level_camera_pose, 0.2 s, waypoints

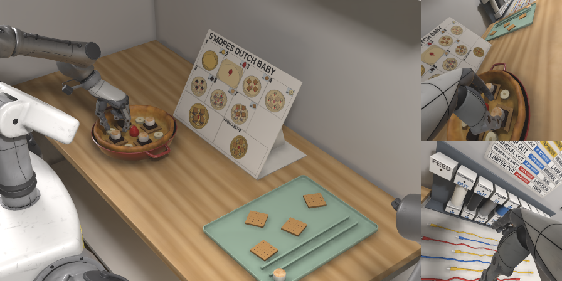R 436 926 852, 0 100 0, 97 0 24, 104, tips 9 -10 133, 25 112 135, 7 113 135, -11 113 131. L -295 1090 1645, 0 100 0, -99 0 15, 21, tips 14 -25 134, 17 -77 135, 7 -47 80, -11 -43 71. Base. Camera 1163, -1 57 82, 100 1 0
R609731463500600500597500524104t500500500i500500500m500500500r500500500 L426773661500600500401500515021t500500500i500500500m500500500r500500500 B500500500

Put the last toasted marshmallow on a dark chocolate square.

L433767653500600500401500514022
